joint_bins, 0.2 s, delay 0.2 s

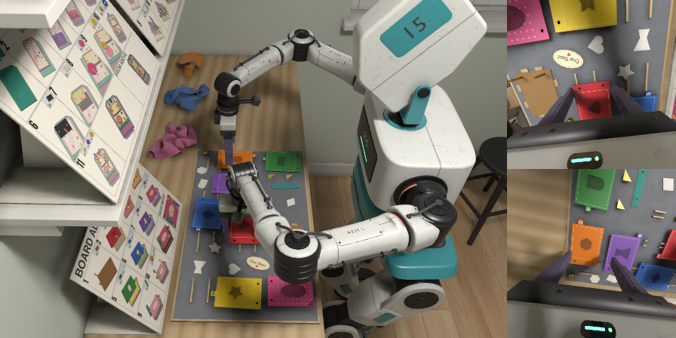R joints 97 42 -99 89 95 -87 46, 512 -231 882, 0 0 -100, -1 100 0, 96. L joints 94 24 -103 96 93 -79 -18, 454 80 829, 0 0 -100, 100 1 0, 87. Torso joints 305. Base. Camera 417 828 1863, 1 -70 -71, -100 -2 1

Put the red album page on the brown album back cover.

128 128 128 128 128 128 128 191 135 138 132 150 131 123 139 151 128 128 128 128
